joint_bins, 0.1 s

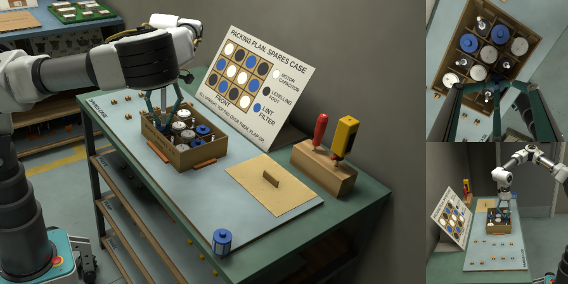R joints 121 42 -116 108 -74 77 50, 470 -126 96, -1 -1 -100, -99 -17 1, 11, tips 0 -12 199, 9 6 198, -11 6 198. Torso joints 299. Base. Camera 111 -1102 764, 39 72 -57, 90 -44 7

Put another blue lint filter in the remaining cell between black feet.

127 128 128 128 127 127 129 0 128 126 128 131 131 130 125 130 129 128 128 128 128
